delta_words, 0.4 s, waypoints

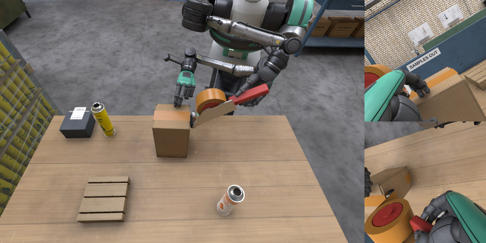R 212 446 466, -77 23 -60, 14 97 19, 17, tips 17 31 125, 20 65 124, 4 62 124, -12 56 120, -28 60 109. L -1 553 537, -18 81 -56, 1 57 82, 46, tips 15 -16 124, 23 -77 126, 7 -77 125, -10 -40 66, -22 -39 59. Base. Camera 784, 2 78 62, 100 -3 0

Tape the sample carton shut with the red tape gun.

R left 2 down 2 near 2 cw 1 tipleft 5 close 15t491531485i501481494m501492497r500501500l501499500 L down 10 tipaway 2 close 15t500500500i500500500m499517496r500499499l500500499 B500500500
